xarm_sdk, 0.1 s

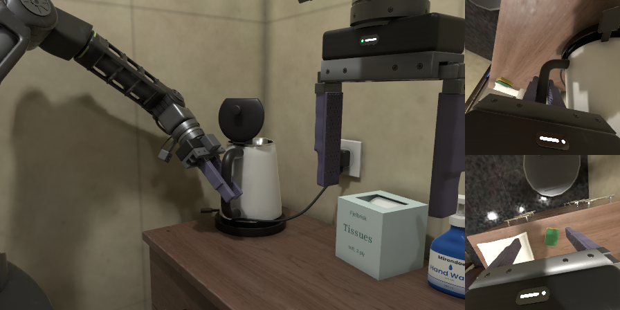R 434 -198 1067, 0 0 -100, 0 100 0, 110. L 572 259 933, 28 -64 -72, 90 44 -5, 23. Camera 131 -410 1155, 54 82 -17, 83 -55 0
right.set_servo_cartesian([434.2, -197.7, 1067.4, -180.0, -0.1, -180.0])
right.set_gripper_position(850)
left.set_servo_cartesian([571.9, 259.5, 932.9, -176.4, 43.9, 118.6])
left.set_gripper_position(177)

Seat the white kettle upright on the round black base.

right.set_servo_cartesian([433.9, -198.0, 1067.5, -180.0, 0.0, -180.0])
left.set_servo_cartesian([572.1, 259.3, 932.8, -176.6, 43.9, 118.5])
left.set_gripper_position(285)
